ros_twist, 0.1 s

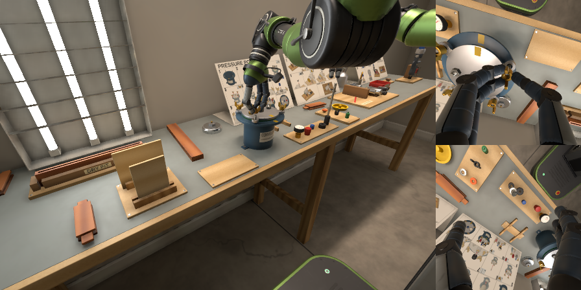R 463 -335 242, 0 0 -100, -74 67 0, 126, tips 0 -80 142, 12 79 144, -12 79 144. L 454 66 176, 5 -8 -100, -16 98 -9, 7, tips 0 13 144, 12 -12 146, -12 -10 146. Base. Camera -44 535 428, 73 -46 -50, -55 -83 -4

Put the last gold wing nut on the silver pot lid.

right_twist: {linear: {x: 0.000, y: 0.000, z: 0.000}, angular: {x: 0.00, y: 0.00, z: 0.00}}
right_gripper: {position: 0.126}
right_thumb: {thumb_x: 0.000, thumb_y: 0.000, thumb_z: 0.000}
right_index: {index_x: 0.000, index_y: 0.000, index_z: 0.000}
right_middle: {middle_x: 0.000, middle_y: 0.000, middle_z: 0.000}
left_twist: {linear: {x: 0.000, y: 0.000, z: 0.000}, angular: {x: 0.00, y: 0.00, z: 0.00}}
left_gripper: {position: 0.000}
left_thumb: {thumb_x: 0.000, thumb_y: 0.000, thumb_z: 0.000}
left_index: {index_x: 0.000, index_y: 0.000, index_z: 0.000}
left_middle: {middle_x: 0.000, middle_y: 0.000, middle_z: 0.000}
cmd_vel: {linear: {x: 0.000, y: 0.000}, angular: {z: 0.00}}
